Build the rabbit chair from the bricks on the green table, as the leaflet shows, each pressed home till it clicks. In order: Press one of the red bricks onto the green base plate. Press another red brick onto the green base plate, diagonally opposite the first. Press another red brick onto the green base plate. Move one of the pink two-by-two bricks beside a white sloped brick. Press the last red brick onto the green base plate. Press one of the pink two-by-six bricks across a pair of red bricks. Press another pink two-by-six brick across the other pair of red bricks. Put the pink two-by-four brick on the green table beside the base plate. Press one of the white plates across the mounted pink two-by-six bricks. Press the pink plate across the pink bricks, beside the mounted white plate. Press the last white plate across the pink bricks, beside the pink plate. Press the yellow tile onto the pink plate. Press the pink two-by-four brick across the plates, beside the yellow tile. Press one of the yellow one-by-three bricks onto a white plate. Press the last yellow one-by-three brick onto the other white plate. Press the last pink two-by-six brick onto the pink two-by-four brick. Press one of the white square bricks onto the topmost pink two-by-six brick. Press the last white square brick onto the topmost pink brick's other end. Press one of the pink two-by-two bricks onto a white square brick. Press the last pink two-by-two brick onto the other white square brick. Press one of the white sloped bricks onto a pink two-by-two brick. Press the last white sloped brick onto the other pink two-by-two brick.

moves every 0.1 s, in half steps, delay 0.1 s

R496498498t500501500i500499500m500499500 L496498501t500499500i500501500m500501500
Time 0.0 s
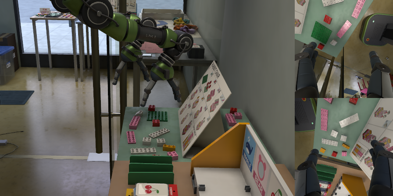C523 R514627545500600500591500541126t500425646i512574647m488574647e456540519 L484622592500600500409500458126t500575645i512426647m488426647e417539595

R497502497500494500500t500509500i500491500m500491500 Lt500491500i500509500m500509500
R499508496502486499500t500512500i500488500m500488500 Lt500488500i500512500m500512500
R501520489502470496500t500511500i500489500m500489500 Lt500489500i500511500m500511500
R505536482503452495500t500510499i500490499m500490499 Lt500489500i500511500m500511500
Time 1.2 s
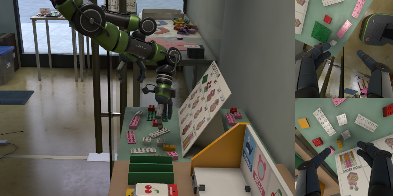C523 R517644535505600505526494596062t500460646i512539647m488539647e450546517 L484622592500600500409500458063t500541646i512460647m488460647e417539595

R489532457493414495500t500505499i500496499m500496499 Lt500496499i500503499m500503499
R487528455493414498500t500517495i500487497m500487497 Lt500483495i500513497m500513497
R486526454494412500500t500505499i500497499m500497499 Lt500497499i500503499m500503499
R486524454494412500500t500515496i500488498m500488498 Lt500484496i500512498m500512498
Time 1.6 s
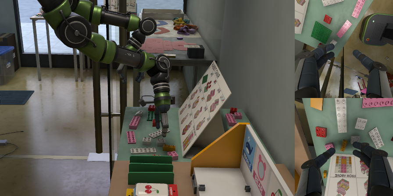C523 R515650527503600503473498596033t500476643i512526645m488526645e437556510 L484622592500600500409500458036t500525643i512473645m488473645e417539595

R484524455494412500500t500495502i500502501m500502501 Lt500503502i500498501m500498501
R483522454494414500500 Lt500504502i500498501m500498501
R483522454494414500500
R485520452496414501500i500503501m500503501 Lt500504501i500498501m500498501
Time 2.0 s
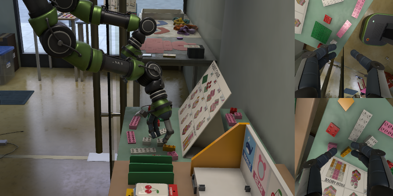C523 R513654520501600502431500573037t500472645i512527646m488527646e426561503 L484622592500600500409500458039t500528645i512472646m488472646e417539595

R484520455496416501500
R486518457497420500500
R487518461497428500500 L497498500
R488518465499436498500
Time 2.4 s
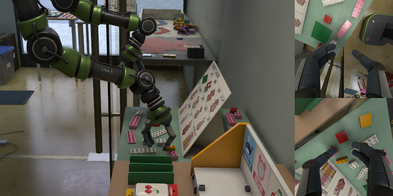C523 R511657513500600501408500540040t500471645i512528647m488528647e420564499 L484622592500600500409500458041t500529645i512472647m488472647e417539595

R492520473499450498500
R491524481499466498500
R494520490500480500500
hold
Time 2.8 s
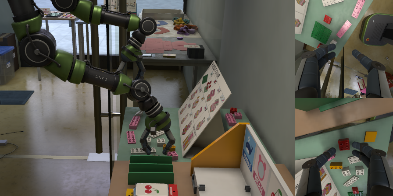C523 R510661509500600500401500513040t500471645i512528647m488528647e417565496 L484622592500600500409500458041t500529645i512472647m488472647e418539595

hold
hold
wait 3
L494496500
R496496501 L493496501
